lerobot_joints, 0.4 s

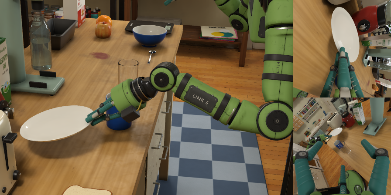R joints 6 36 26 127 -84 83 -30, 431 -219 335, 50 80 -34, 84 -54 -2, 102. L joints -7 27 4 119 20 -58 101, 515 317 110, 80 0 -60, 60 0 80, 9. Torso joints 886. Camera 224 1409 706, 12 -90 -43, -99 -15 3
{"right_j1.pos": 5.9, "right_j2.pos": 36.4, "right_j3.pos": 26.1, "right_j4.pos": 126.8, "right_j5.pos": -83.6, "right_j6.pos": 82.8, "right_j7.pos": -29.8, "right_grip.pos": 100, "left_j1.pos": -7.4, "left_j2.pos": 26.7, "left_j3.pos": 4.4, "left_j4.pos": 119.3, "left_j5.pos": 20.0, "left_j6.pos": -58.1, "left_j7.pos": 100.7, "left_grip.pos": 8, "t1.pos": 885.9}

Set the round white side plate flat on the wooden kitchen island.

{"right_j1.pos": 5.6, "right_j2.pos": 36.2, "right_j3.pos": 26.4, "right_j4.pos": 126.9, "right_j5.pos": -83.5, "right_j6.pos": 82.9, "right_j7.pos": -29.9, "right_grip.pos": 100, "left_j1.pos": -7.4, "left_j2.pos": 26.0, "left_j3.pos": 4.2, "left_j4.pos": 121.2, "left_j5.pos": 18.9, "left_j6.pos": -59.1, "left_j7.pos": 101.3, "left_grip.pos": 0, "t1.pos": 886.8}
